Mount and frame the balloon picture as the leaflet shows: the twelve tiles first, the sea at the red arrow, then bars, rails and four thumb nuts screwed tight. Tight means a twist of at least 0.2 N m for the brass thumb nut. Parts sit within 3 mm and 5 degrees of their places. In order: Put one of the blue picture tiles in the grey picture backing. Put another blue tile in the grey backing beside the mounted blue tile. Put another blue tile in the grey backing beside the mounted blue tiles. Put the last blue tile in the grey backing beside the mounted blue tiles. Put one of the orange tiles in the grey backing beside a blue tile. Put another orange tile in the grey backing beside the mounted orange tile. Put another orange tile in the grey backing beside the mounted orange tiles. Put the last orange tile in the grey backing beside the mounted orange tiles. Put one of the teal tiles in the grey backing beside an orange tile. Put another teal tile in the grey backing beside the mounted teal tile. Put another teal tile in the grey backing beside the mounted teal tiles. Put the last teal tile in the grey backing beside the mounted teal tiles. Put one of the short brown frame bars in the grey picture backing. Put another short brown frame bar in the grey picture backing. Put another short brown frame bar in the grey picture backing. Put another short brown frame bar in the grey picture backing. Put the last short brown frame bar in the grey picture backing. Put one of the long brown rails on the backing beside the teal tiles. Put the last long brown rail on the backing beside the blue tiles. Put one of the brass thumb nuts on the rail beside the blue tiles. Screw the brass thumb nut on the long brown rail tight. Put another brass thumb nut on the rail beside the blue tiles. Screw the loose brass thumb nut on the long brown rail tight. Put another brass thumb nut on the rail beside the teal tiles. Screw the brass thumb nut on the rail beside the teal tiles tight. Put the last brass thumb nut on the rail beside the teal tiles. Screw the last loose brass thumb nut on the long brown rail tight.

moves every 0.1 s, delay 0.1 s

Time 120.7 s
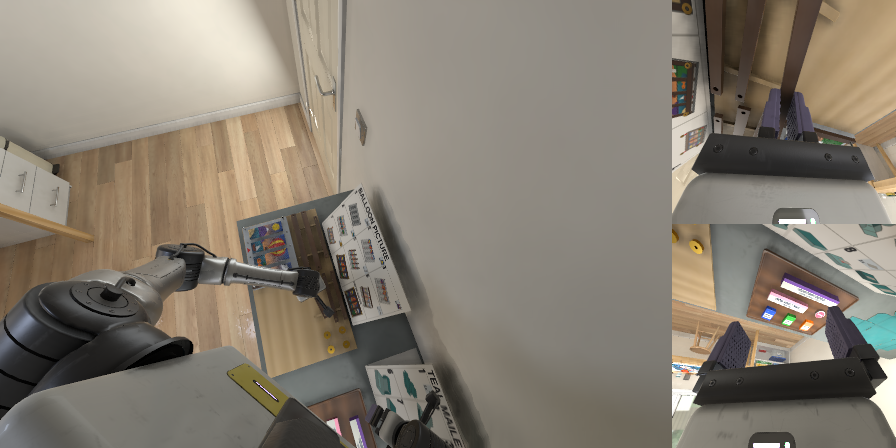C569 R531683188483598487579506439094e490635129 L473727276501600500422500438013e399647278

L444500530500450501500
L444501530500450501500
L444500531500450500500
L447502530500452500500e469483484
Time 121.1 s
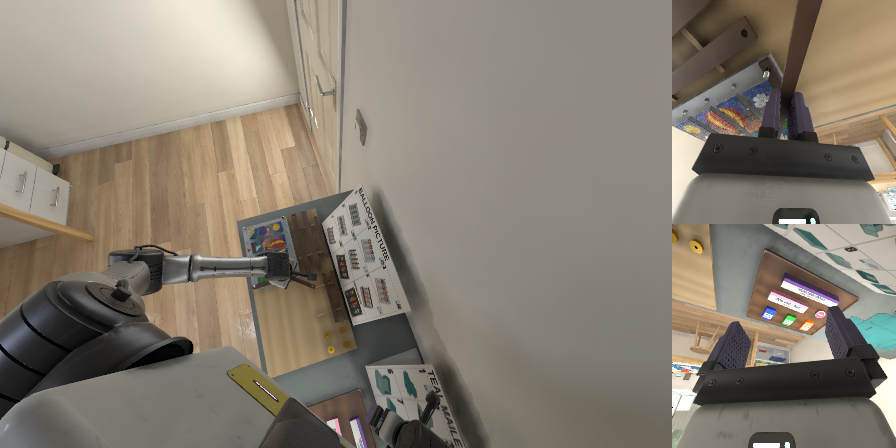C569 R531683188483598487579506439094e490635129 L451727289500600500482500402013e382639273

L454507526500458500500e478489485
L464512519500467500500
L480516511501482500500
L493516504501493501500
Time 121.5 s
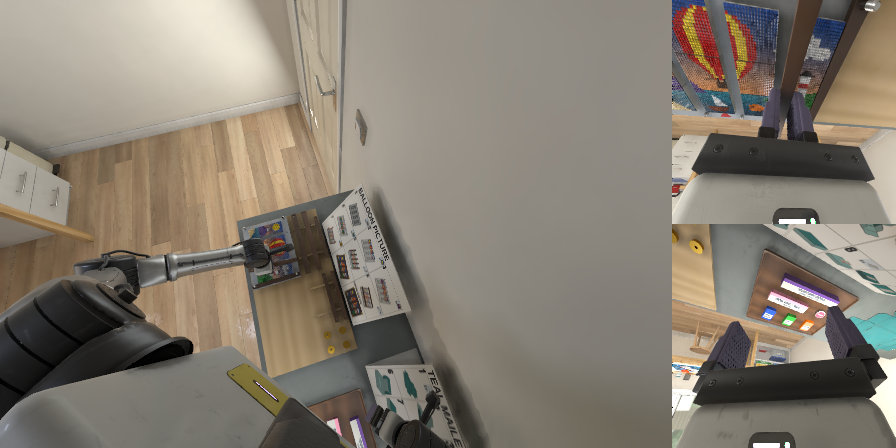C569 R531683188483598487579506439094e490635129 L435731297501600500528499404013e376636269

L500511500
L501504499500500500500
L499500500
hold
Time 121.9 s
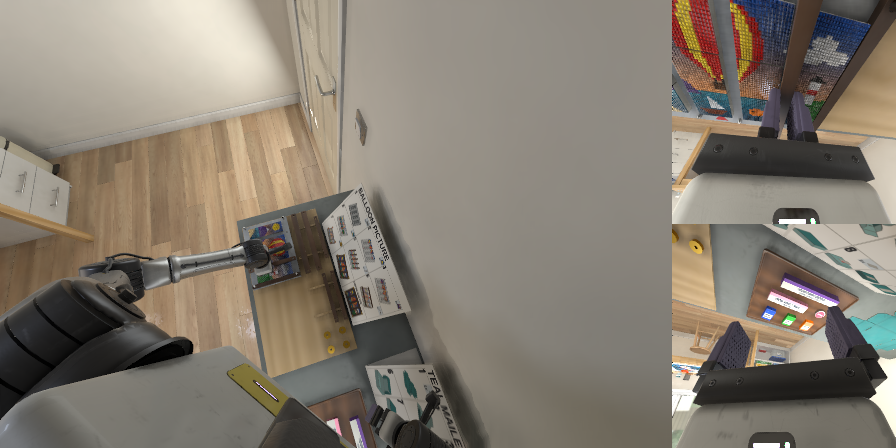C569 R531683188483598487579506439094e490635129 L435734297500600500530500404013e378638268

hold
L500501500
L500503500
L500504500
L501503500
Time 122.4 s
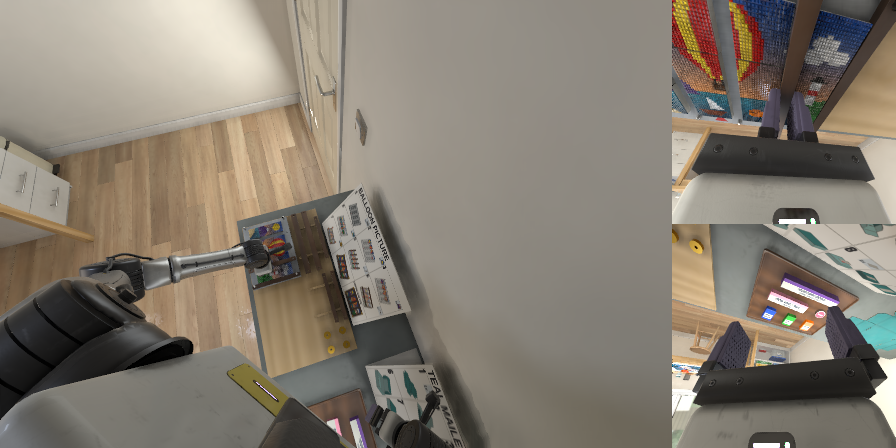C569 R531683188483598487579506439094e490635129 L435735297500600500529500404013e378638268

L501502501
L501501502
L499501501
L498500500
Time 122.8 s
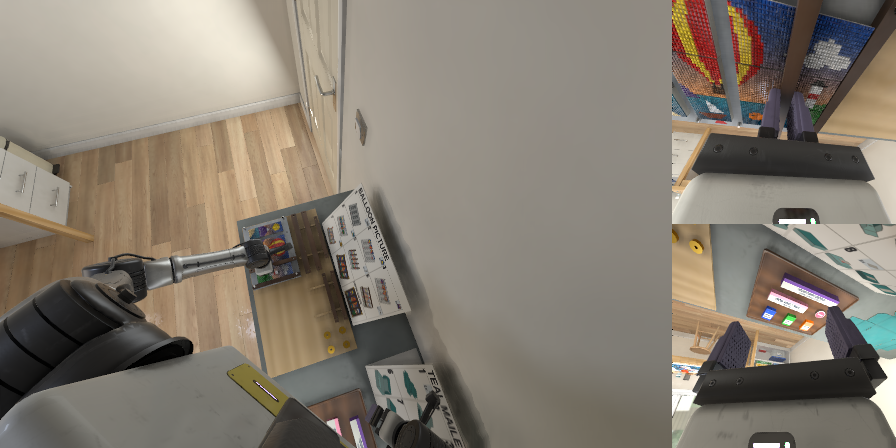C569 R531683188483598487579506439094e490635129 L435736297500600500529500404013e379638268

L498500498
L500500498
L502501498
L503501500
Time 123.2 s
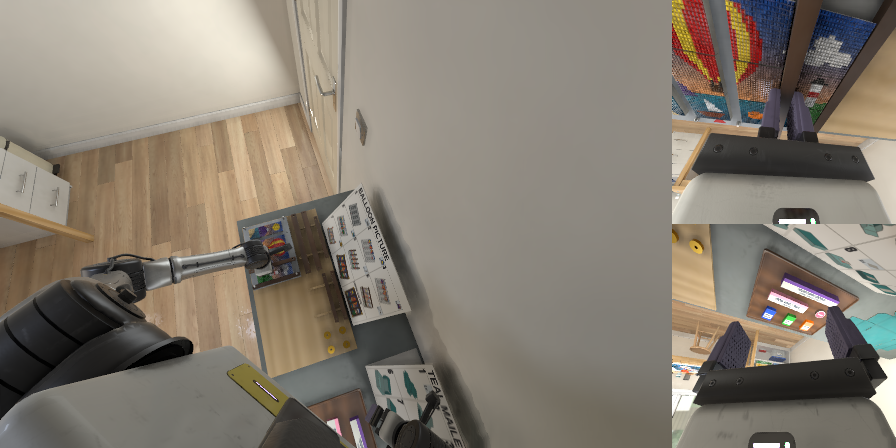C569 R531683188483598487579506439094e490635129 L435736297500600500529500404013e378638268

L501501501
L499501501
L499502501
L499503500
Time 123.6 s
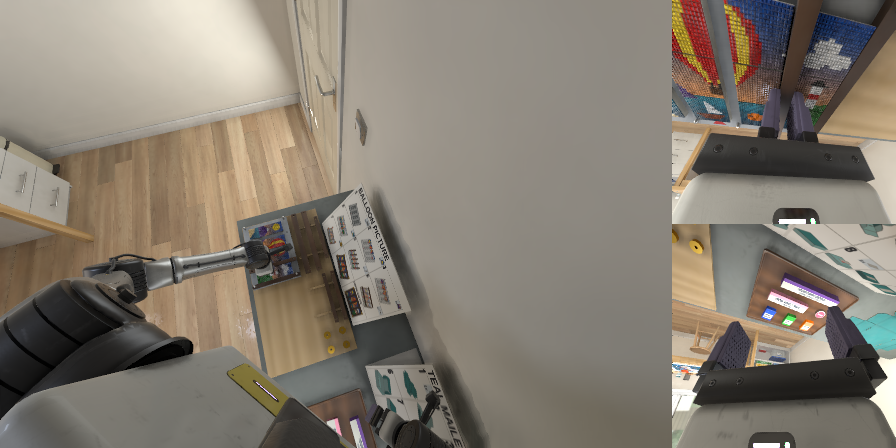C569 R531683188483598487579506439094e490635129 L435736297500600500529500404013e379639268

hold
L500501500
hold
hold
L500500500
hold
hold
hold
L500500500500500500515
L500500500500500500511
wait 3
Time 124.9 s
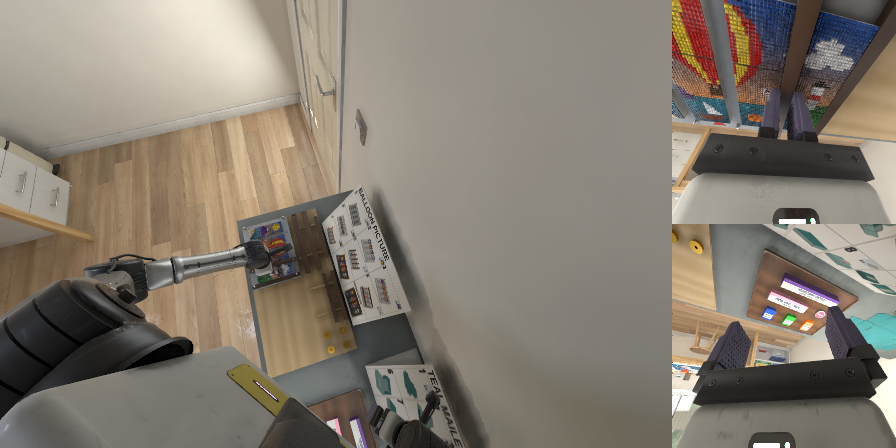C569 R531683188483598487579506439094e490635129 L435737297500600500529500404021e379639268

hold
L500499500
L501491500500501500500
L503481499500503500500
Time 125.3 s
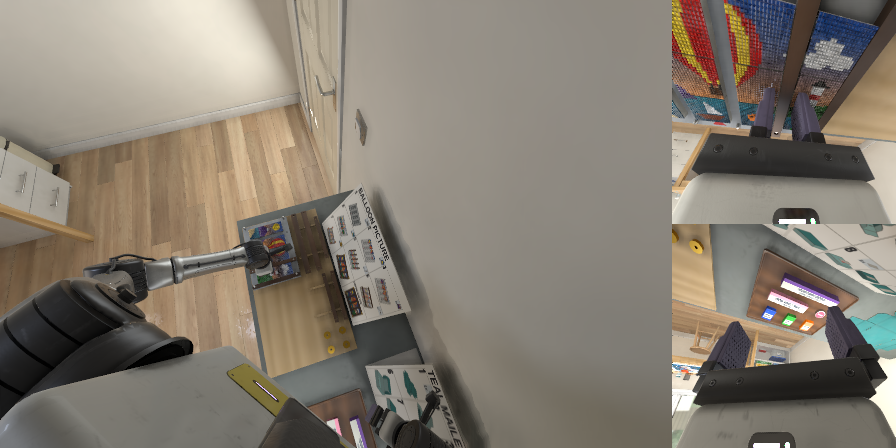C569 R531683188483598487579506439094e490635129 L435735297500600500529500404024e378638268

L518477494500515500500
L536479487500529500500
L552487482500539500500
L557494480500544500500
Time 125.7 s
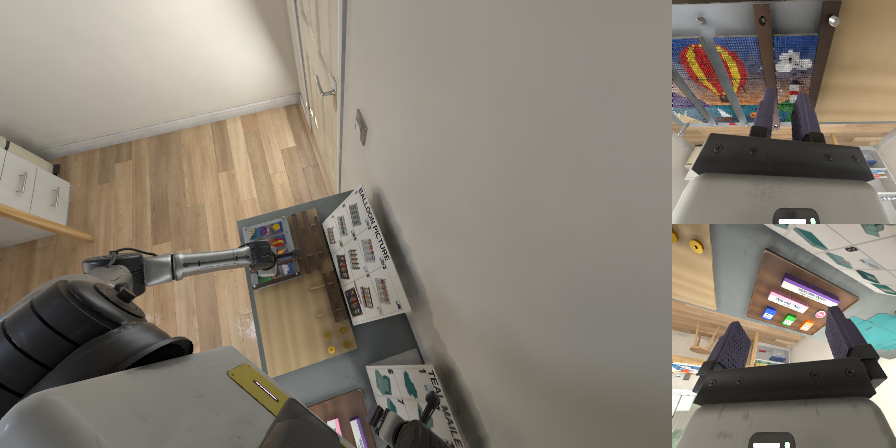C569 R531683188483598487579506439094e490635129 L448727293500600500494500400024e381638273

L559499479500547500500
L559500479500547500500
L559500479500547500500
L557500479499546500500
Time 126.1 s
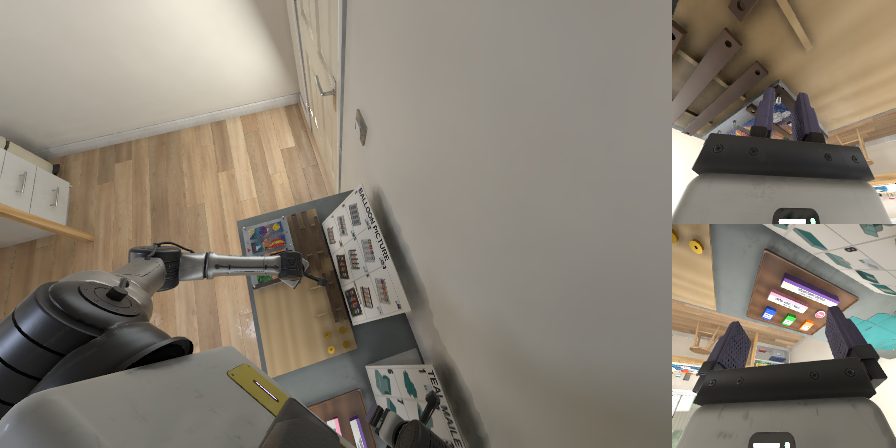C569 R531683188483598487579506439094e490635129 L472727284500600500433500425024e398646279

L552501482500541500500
L543503485500534500500
L529506489500523500500
L517509494500513500500
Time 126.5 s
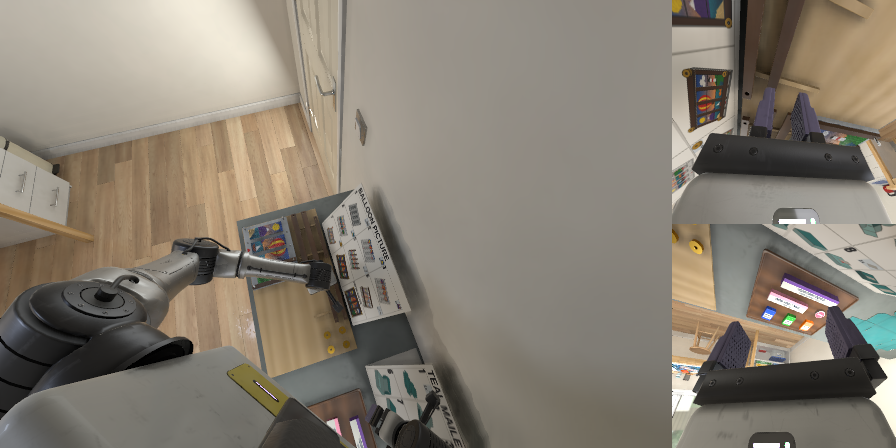C569 R531683188483598487579506439094e490635129 L490728278500600500406500466024e415650283

L506507498500506500500
L501503499
L500500500
hold
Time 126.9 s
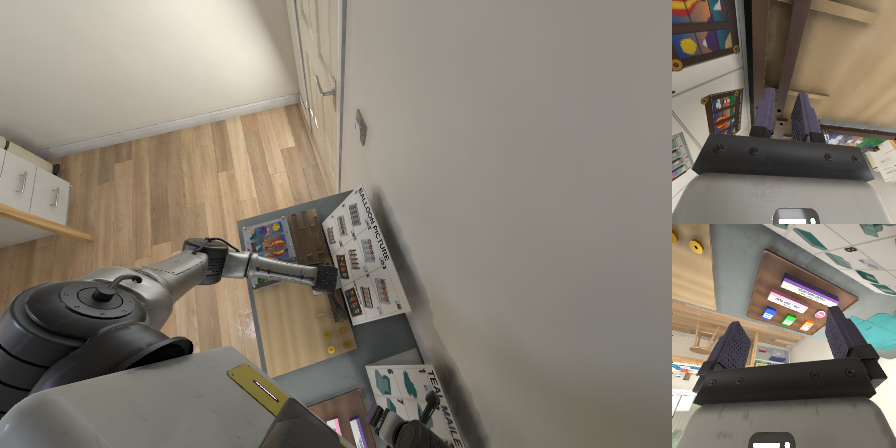C569 R531683188483598487579506439094e490635129 L492730277500600500404500471024e417650283

L501500499
L501504495
L502509490
L503514488
L504517490
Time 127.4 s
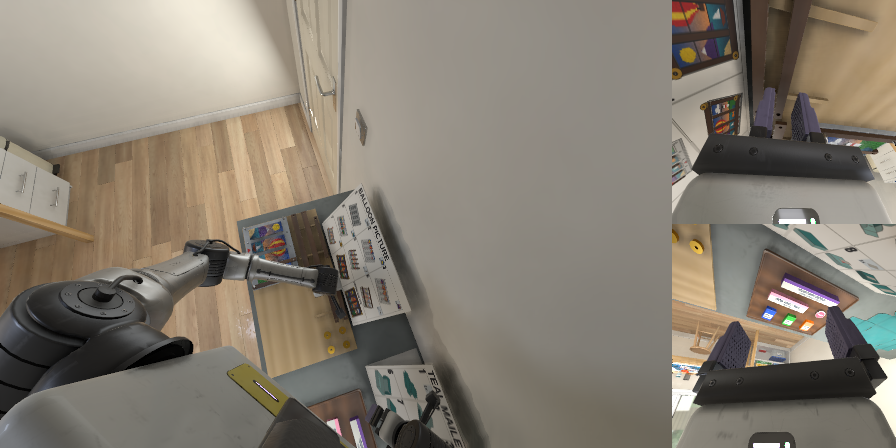C569 R531683188483598487579506439094e490635129 L492733274500600500404500471024e419652281

L502516494
L501513497
L499508499
hold
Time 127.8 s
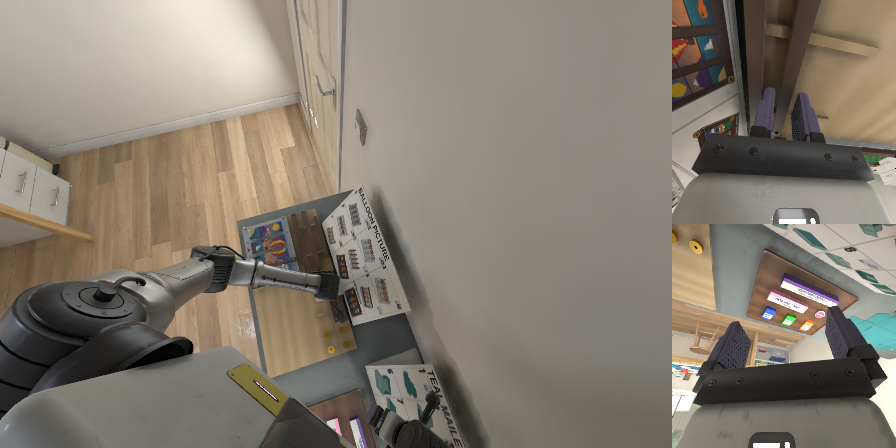C569 R531683188483598487579506439094e490635129 L493739272500600500404500471024e422653278

L500500500
hold
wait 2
L500500500499500500476
hold
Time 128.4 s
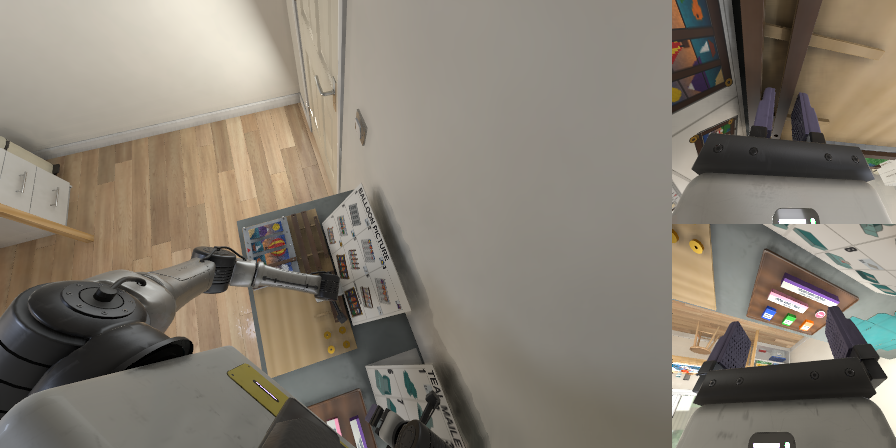C569 R531683188483598487579506439094e490635129 L493739272500600500404500471024e422653278

L500500500500500500500
hold
hold
L500500500
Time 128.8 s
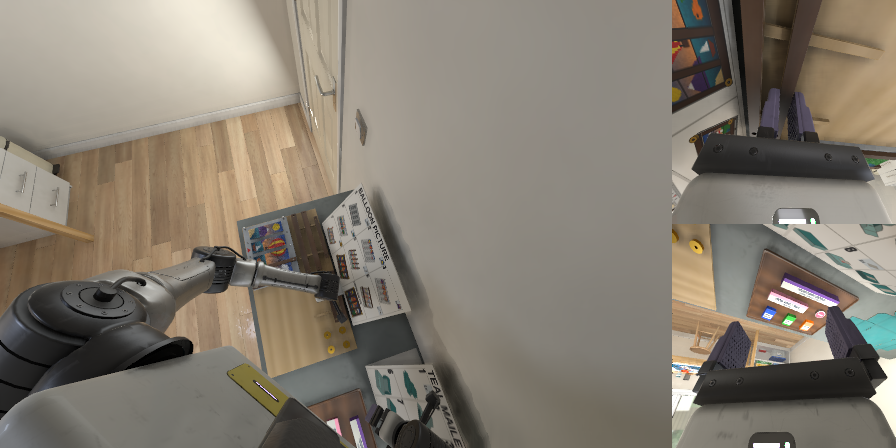C569 R531683188483598487579506439094e490635129 L493739272500600500404500471013e422653278

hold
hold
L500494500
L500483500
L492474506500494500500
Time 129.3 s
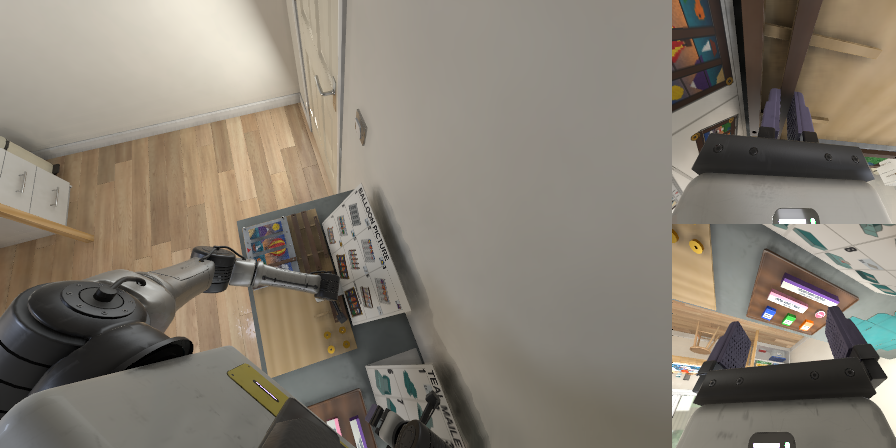C569 R531683188483598487579506439094e490635129 L493736272500600500404500471013e421653279

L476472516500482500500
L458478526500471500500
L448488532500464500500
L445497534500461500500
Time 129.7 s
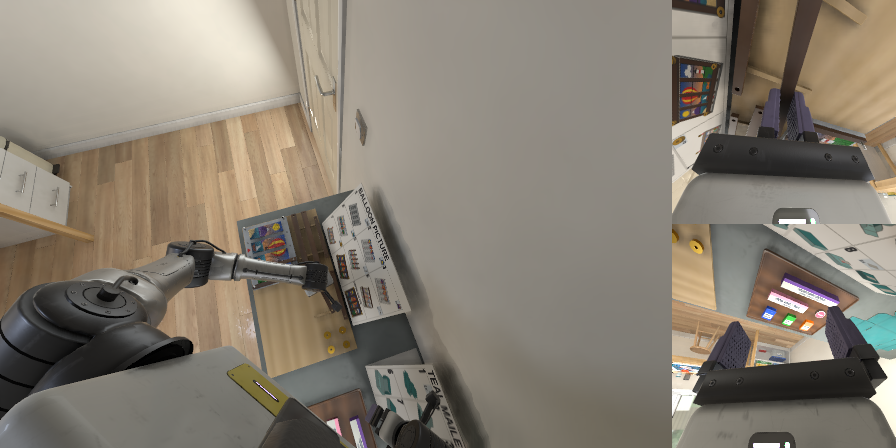C569 R531683188483598487579506439094e490635129 L479727281500600500420500440014e404648281

L444500535500460500500
L444500535500460500500
L444500536500460501500
L445501535500460501500
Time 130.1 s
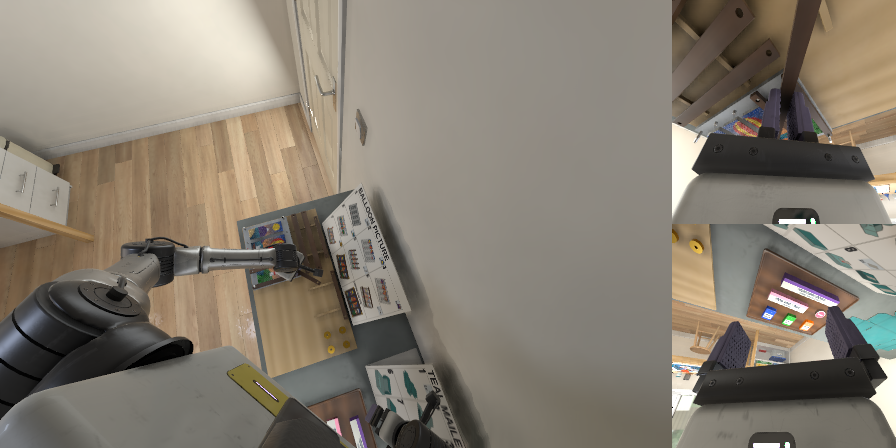C569 R531683188483598487579506439094e490635129 L456727295500600500466500406013e387640279

L445501535500460500500e471483492
L448503532500463500500
L455508528500468500500
L468513521501476500500
